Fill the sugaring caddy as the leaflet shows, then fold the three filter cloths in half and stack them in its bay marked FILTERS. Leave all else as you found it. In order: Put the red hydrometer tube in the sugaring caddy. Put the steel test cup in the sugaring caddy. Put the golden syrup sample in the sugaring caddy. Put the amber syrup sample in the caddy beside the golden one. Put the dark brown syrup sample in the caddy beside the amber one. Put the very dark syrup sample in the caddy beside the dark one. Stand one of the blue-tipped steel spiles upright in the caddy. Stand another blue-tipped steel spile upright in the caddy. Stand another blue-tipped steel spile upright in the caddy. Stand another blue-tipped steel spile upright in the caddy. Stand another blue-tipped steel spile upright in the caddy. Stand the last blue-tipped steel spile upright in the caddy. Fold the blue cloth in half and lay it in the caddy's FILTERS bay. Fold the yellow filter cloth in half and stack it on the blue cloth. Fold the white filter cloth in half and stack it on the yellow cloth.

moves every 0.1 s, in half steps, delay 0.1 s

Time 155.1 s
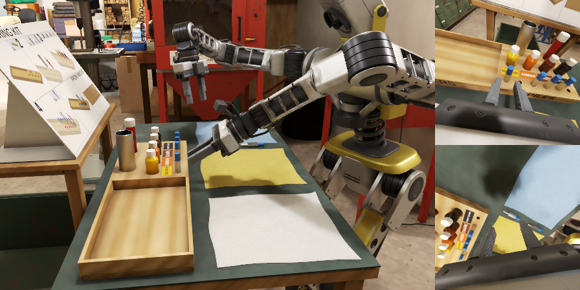C522 R486574530516598486566500575051e511545597 L486591458415553495493498600027e575524418

L518488490516482501500
L512490489521478501500
L510494487522476502500
L508494486522476502500
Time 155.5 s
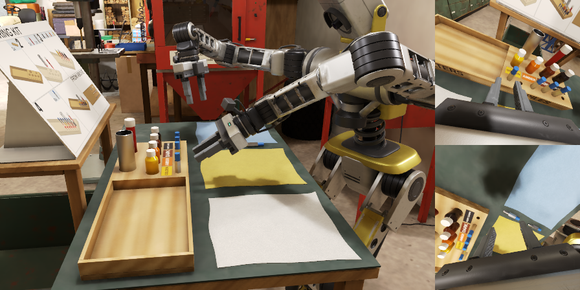C522 R486574530516598486566500575051e511545597 L489589456416553490479485597027e577524415

L510494485522476502500
L510492485522474502500
L508494486522474502500
L508492486522476502500
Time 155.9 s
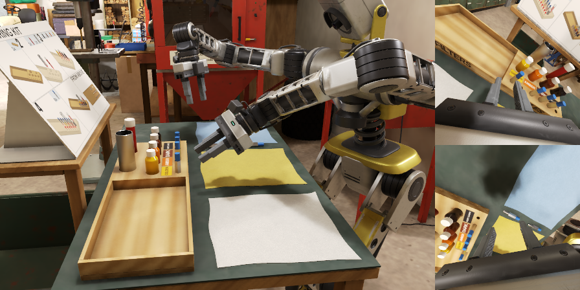C522 R486574530516598486566500575051e511545597 L491587453417554483462469587027e578526412

L510492485522476502500
L510494485522474502500e503502495
L510494487522474502500
L510492487522476502500
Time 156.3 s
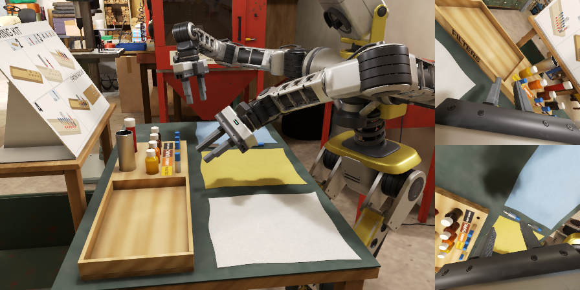C522 R486574530516598486566500575051e511545597 L493586449420556477447455572027e579528410

L511494486522476502500
L508494486522474502500
L510494487522474502503
L510494487522474502500
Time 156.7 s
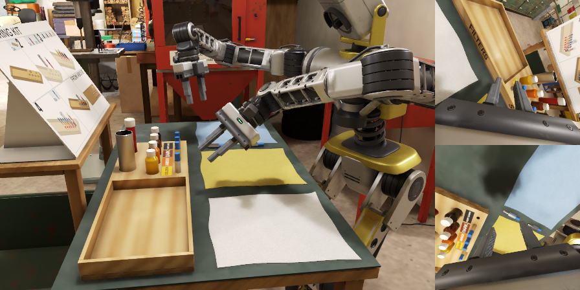C522 R486574530516598486566500575051e511545597 L495585447424558473438444555027e580529409

L510494487524476503500
L510494485524476503500
L511494486522476502500
L510494487522474502500
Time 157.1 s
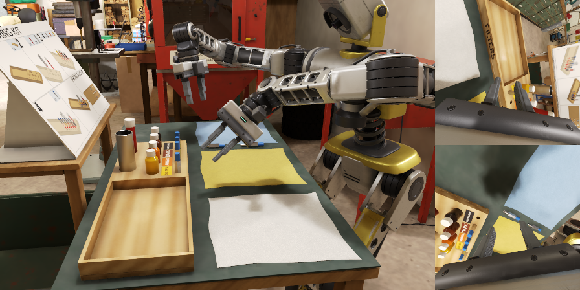C522 R486574530516598486566500575051e511545597 L498583444428562469430434529030e582531407

L510494487522474502500
L510494487522474502500
L510494487522476502500
L509494489522476502500
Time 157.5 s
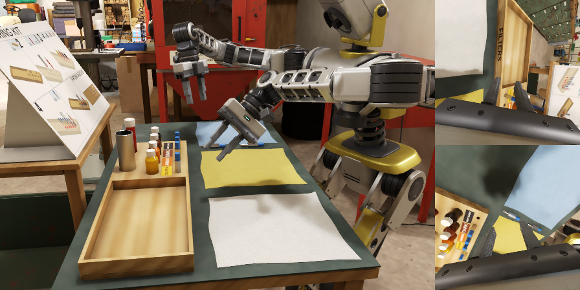C522 R486574530516598486566500575051e511545597 L500582441433567467428430504030e583532406

L510494487522474502500
L510494487522474502500
L510494487522476502500
L509494489521476504500
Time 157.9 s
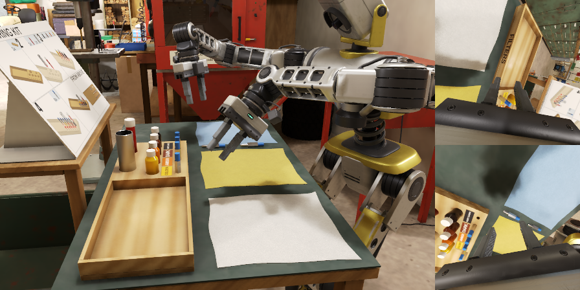C522 R486574530516598486566500575051e511545597 L502581439438571466431431482030e584534404

L510496487520474505500
L510496487517472506500
L510498487516472508500
L510498487515472510500
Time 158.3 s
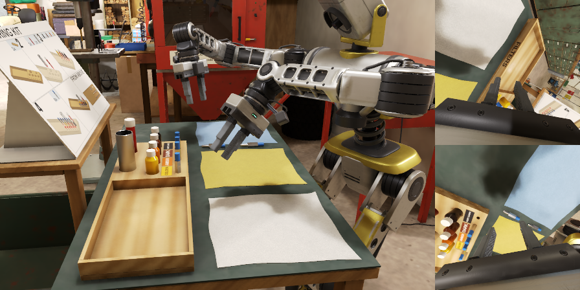C522 R486574530516598486566500575051e511545597 L505579436442574465441433456030e586535402

L511498486514470508500e505498496
L510496485513470510500
L508496486513470510500
L510498487514472511500
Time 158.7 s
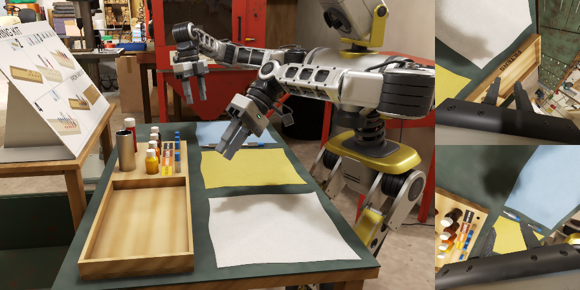C522 R486574530516598486566500575051e511545597 L507579433445574460457435438030e586536402

L511498486514472511500
L511498486513470510500
L510500487514470508500
L509500489514470508500
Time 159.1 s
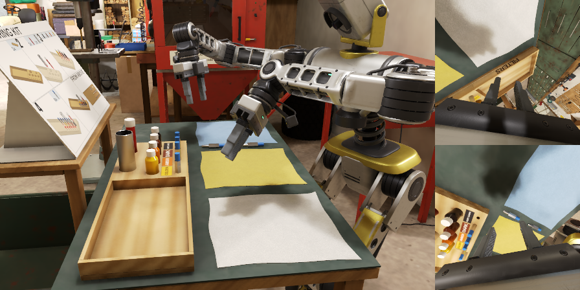C522 R486574530516598486566500575051e511545597 L509578430448573456478439424030e587538401

L511498486513470510500
L511498486513472510500
L510498487514472511500
L512498489514470511500
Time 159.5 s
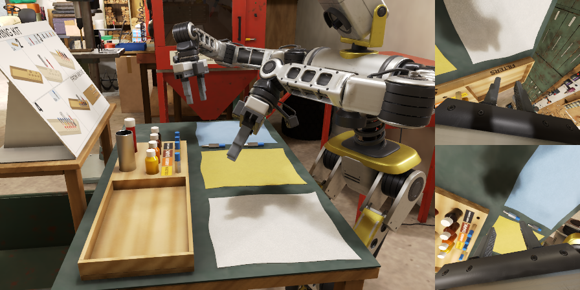C522 R486574530516598486566500575051e511545597 L511578427452574453500447415030e587539401

L512498489513470510500
L510498487514470508500
L510498487515470510500
L510500487514472511500
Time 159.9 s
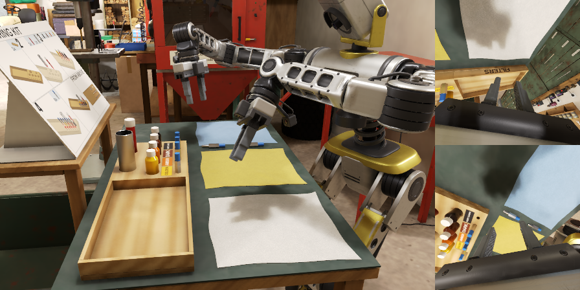C522 R486574530516598486566500575051e511545597 L514578425458576451523457413030e587541400

L511500486513472510500
L511498486513470510500
L512498489513470510500
L512498489513472510500e504494498
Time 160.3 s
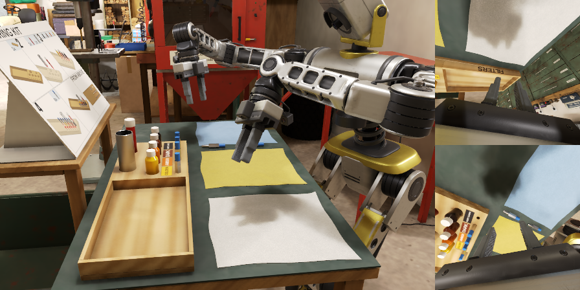C522 R486574530516598486566500575051e511545597 L516577422462578450545468417030e588543399

L510500487514472508500e507480497
L510500487515470510500e507484497
L512498489514470511500e507488497
L512496489514470511500e510484495
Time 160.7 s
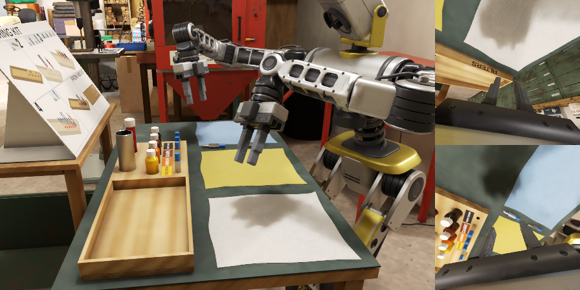C522 R486574530516598486566500575051e511545597 L519577419467580450564480426030e590541399

L511498490513472510503e507488497
L509500489514472508500
L509500489514472508500
L508500491511476509500e508496495
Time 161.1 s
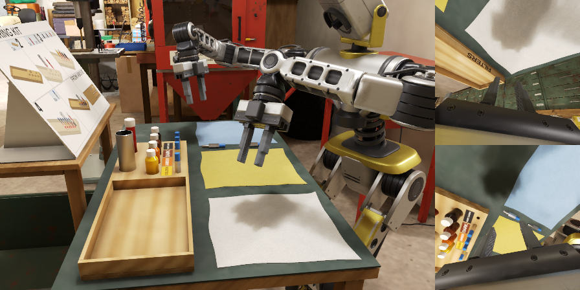C522 R486574530516598486566500575051e511545597 L521577417472583452580493440033e591539398

L507500493507482507500e509482496
L506498494507488504500e506486499
L504498498505492503500e503494499
L501500498502496501500
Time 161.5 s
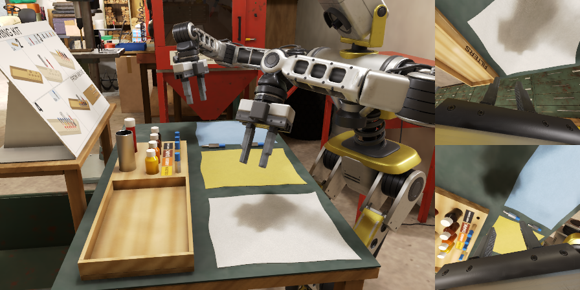C522 R486574530516598486566500575051e511545597 L522577415474585454587500451033e593537397

hold
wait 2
B500500495
B500500487
B500500476
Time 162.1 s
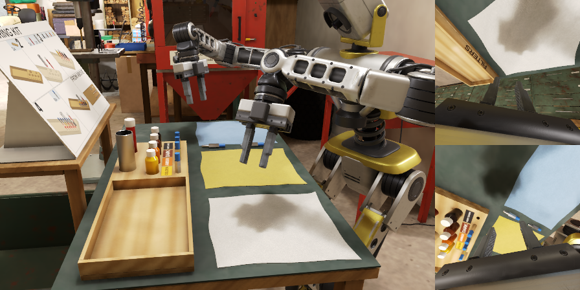C522 R486574531516598486566500575051e511545597 L522577416474585454587500451033e593537397

L499500502 B500500467
R501500503 B500500458
L499500502 B500500450
B500500442
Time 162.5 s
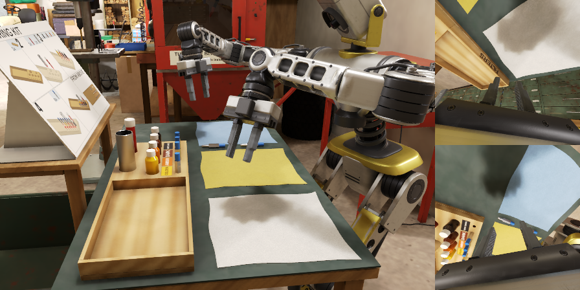C522 R488574542514598485573500568051e519545606 L513577425470585456582500443033e582537399

L499500502 B500500435
B500500430
B500500426
B500500422
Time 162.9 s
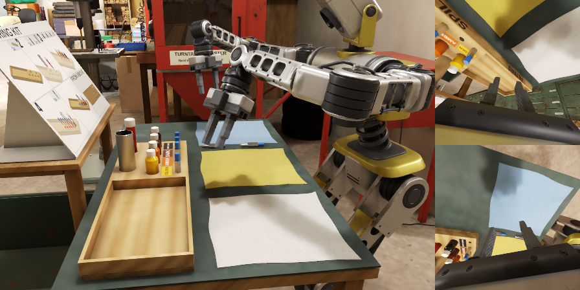C522 R496574565511598482585500553051e539545622 L498577445462585463570500429033e561537407

R501500503 B500500419
B500500418
B500500419
B500500420
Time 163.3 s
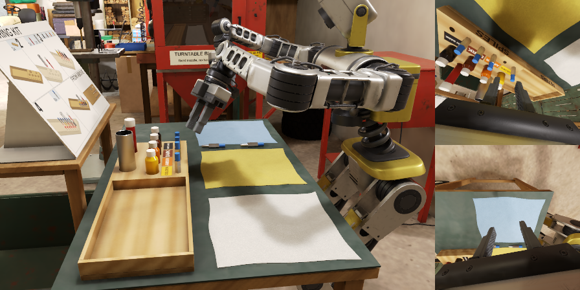C522 R512574592507598480595500532051e567545636 L485577474454585473551500414033e537537422

B500500422
B500500426
B500500431
R499500497 B500500437
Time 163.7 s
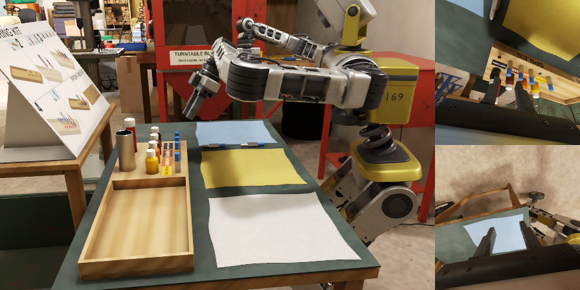C522 R533574613502598479600500509051e597545643 L480577504449585484530500404033e518537442

B500500444
R498500499 B500500451
B500500460
B500500469
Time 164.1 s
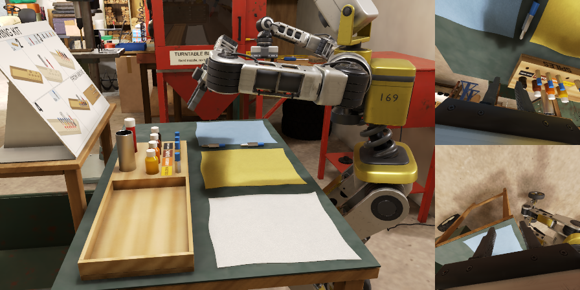C522 R552574624498598479600500491051e620545643 L480577527447585493513500401033e507537459

L501500498 B500500478
R498500499 L499500497 B500500487
L499500497 B496500496
B485500500
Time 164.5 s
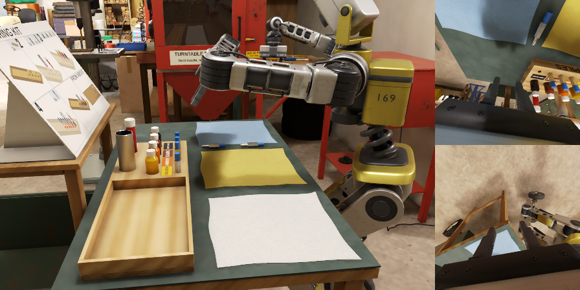C522 R560574628497598479599500484051e629545643 L482577536447585497506500400033e504537466

R501498498 B469500501
B456500500
B450500500
B452500500
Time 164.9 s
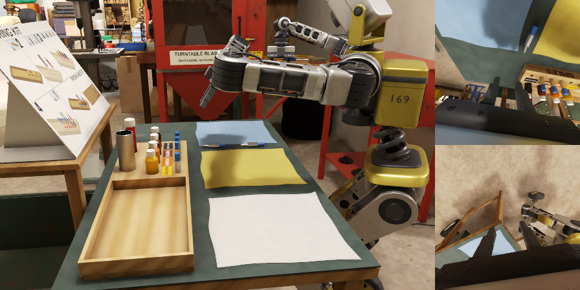C522 R570574624497598479599500484051e639545638 L492577531447585497506500400033e514537461

B462500500
B479500500
hold
hold
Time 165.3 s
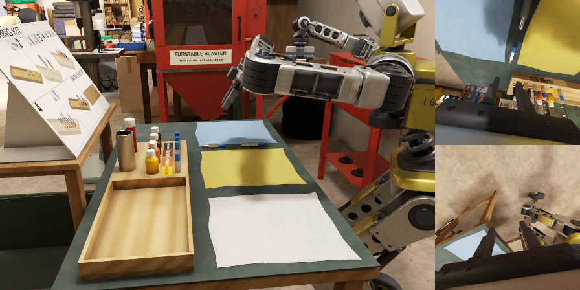C522 R586573617496598479599500484051e654545631 L508576525446584497506500400033e530537455

hold
hold
hold
hold
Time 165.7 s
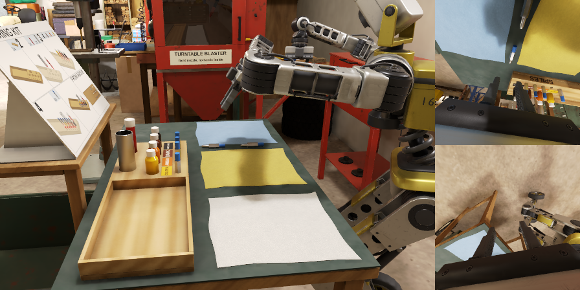C522 R584574617497598479599500484051e654545632 L507577525447585497506500400033e529537455

L500506500
L498516499500500500497
L497532498
L495544497
L495554497
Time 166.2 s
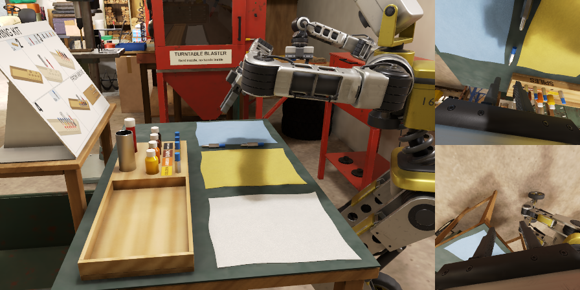C522 R584574617497598479599500484051e654545632 L507580525447585497506500400030e529539455

L493562496500498500500
L493564496
L493562496500498500497
L492554497500500500497
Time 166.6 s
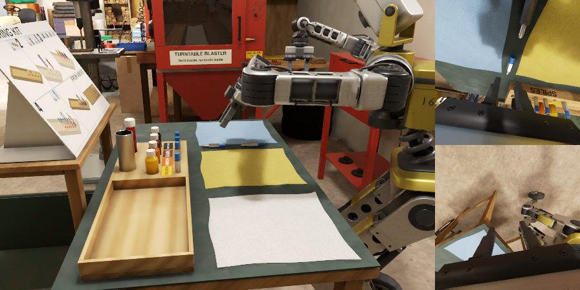C522 R584574617497598479599500484051e654545632 L505593524447585497507500400030e529545454

L490546496
L488536497
L487530499
L487524499
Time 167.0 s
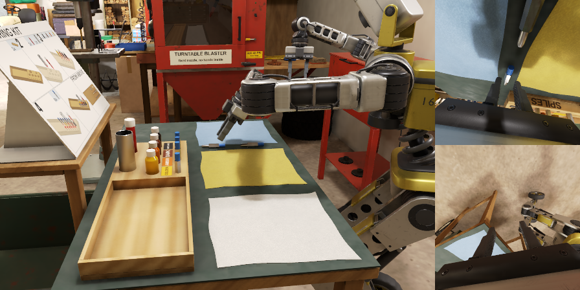C522 R584574617497598479599500484051e654545632 L504602523447585496507500400027e529550453

L488522500
L488518500
L488516500
L493512500
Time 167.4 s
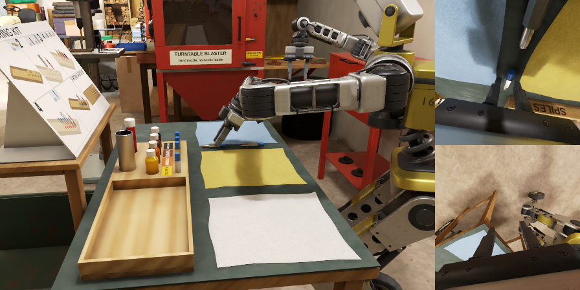C522 R584574617497598479599500484051e654545632 L500608523447585496507500400027e529553453

L496508500
hold
hold
hold
